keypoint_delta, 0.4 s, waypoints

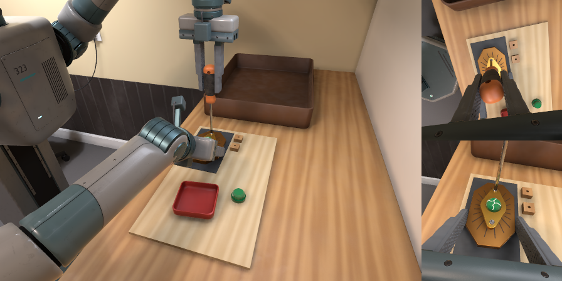R -29 427 561, 24 63 74, 95 0 -31, 88. L -8 269 621, 0 100 0, 93 0 -37, 33. Base. Camera 1256, -1 58 81, 100 2 0

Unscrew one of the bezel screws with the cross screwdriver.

R500500500510500497491500503 L501501500469500513529500486
